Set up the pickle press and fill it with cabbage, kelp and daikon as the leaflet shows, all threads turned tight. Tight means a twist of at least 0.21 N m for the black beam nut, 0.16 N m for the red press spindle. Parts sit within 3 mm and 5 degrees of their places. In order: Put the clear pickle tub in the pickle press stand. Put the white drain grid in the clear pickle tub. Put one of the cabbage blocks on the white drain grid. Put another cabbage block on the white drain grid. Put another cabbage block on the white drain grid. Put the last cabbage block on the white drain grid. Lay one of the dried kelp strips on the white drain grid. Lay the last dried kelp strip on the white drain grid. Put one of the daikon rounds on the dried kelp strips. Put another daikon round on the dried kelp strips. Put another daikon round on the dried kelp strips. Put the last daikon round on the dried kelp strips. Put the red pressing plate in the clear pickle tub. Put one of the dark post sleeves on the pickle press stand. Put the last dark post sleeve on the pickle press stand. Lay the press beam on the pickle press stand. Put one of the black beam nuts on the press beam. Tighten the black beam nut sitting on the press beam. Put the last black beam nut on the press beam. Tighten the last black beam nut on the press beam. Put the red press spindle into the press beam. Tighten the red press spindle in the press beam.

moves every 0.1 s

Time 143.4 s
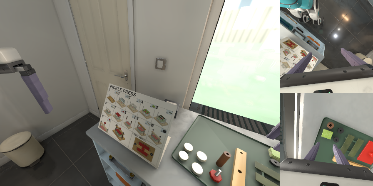C531 R660611315499600502445501416059e631535245 L413548302500600500403500475128e371510246

R527524488498514499500
R520518491499511499500
R514512494500507499500
R507506497500504499500
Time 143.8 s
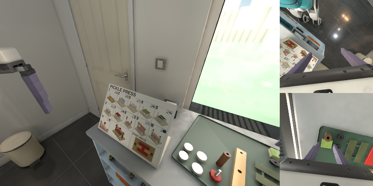C531 R668618311500600500433500425059e630538247 L413548302500600500403500475128e370510246

hold
hold
hold
hold
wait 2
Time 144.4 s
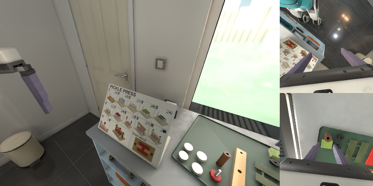C531 R668618311500600500433500426059e630538247 L413548302500600500403500475128e371510246

R500504499
R500508498
R500511498
R500511500
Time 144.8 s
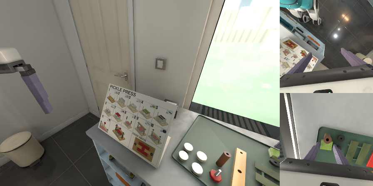C531 R668622310500600500433500426059e630539247 L413548302500600500403500475128e371510246

R499510501
R499507500
R500504500
hold
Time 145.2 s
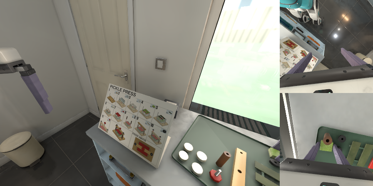C531 R668625310500600500433500426059e630541247 L413548302500600500403500475128e371510246

hold
hold
R500500500500500500497
hold
R500500500500500500496
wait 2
R500500500500500500497
